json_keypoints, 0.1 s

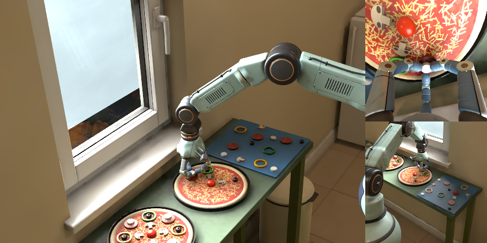R 621 117 30, 1 -1 -100, 90 43 0, 18, tips 0 -17 132, 16 8 132, -14 8 133. Base. Camera -81 1436 1097, 42 -76 -50, -89 -46 -5
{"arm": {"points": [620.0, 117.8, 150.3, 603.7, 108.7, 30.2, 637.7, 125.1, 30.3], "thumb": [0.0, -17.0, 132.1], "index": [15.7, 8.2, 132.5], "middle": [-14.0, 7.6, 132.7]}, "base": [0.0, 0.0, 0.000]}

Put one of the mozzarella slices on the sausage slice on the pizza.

{"arm": {"points": [620.1, 116.7, 147.8, 610.7, 111.0, 27.8, 631.4, 120.9, 27.9], "thumb": [0.0, -14.3, 131.1], "index": [12.7, 5.5, 130.5], "middle": [-12.0, 6.0, 131.5]}, "base": [0.0, -0.1, 0.000]}
